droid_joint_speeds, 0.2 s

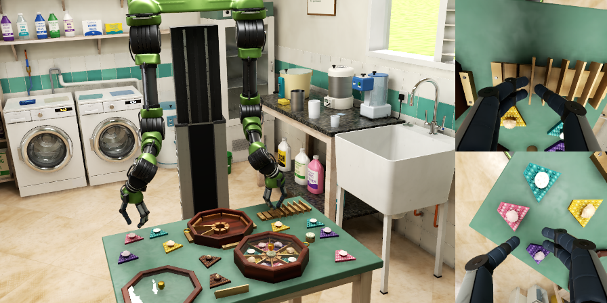R joints 7 2 84 -36 -104 -68, 431 -329 921, 0 0 -100, 54 84 0, 35, tips 0 -27 145, 12 25 147, -12 25 147. L joints -6 -16 94 -38 -90 -69, 323 261 869, 0 0 -100, -18 98 0, 9, tips 0 14 146, 12 -13 147, -12 -13 147. Torso joints 834. Base. Camera 2063 -218 1747, -93 15 -33, 17 98 -4

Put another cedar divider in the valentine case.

[0.00, 0.00, 0.00, 0.00, 0.00, 0.00, 0.72, 0.000, 0.000, 0.000, 0.000, 0.000, 0.000, 0.000, 0.000, 0.000, 0.02, 0.08, -0.25, 0.00, 0.12, 0.12, 0.92, 0.000, 0.000, 0.000, 0.000, 0.000, 0.000, 0.000, 0.000, 0.000, 0.000, 0.000, 0.000, 0.00]
